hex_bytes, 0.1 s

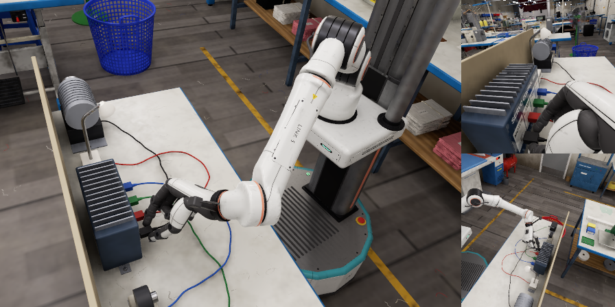R -117 755 529, -60 76 -23, -37 -1 93, 8, tips 17 48 175, 22 90 178, 10 64 90, -14 61 80, -32 59 72. Base. Camera 817, 6 69 72, 100 -9 0

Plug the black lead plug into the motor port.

7D38017DA82B80D7DADB38008008007FF80C7FD7F37F081F8007E381180B7E48447FC801802
